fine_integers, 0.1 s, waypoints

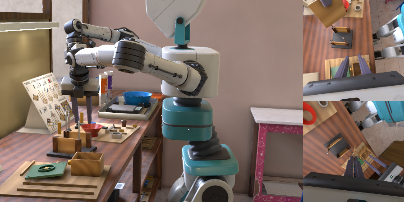R 479 -35 280, -15 37 -92, -50 77 40, 4. L 435 128 189, -1 -38 -93, -100 3 0, 36. Base. Camera 180 1709 573, 0 -98 -19, -100 -1 3
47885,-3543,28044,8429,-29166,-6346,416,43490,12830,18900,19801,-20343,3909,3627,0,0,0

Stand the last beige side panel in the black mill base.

50813,-4218,29119,10398,-28688,-5183,18,45117,17765,15604,20711,-21473,2229,2275,1,3,-3
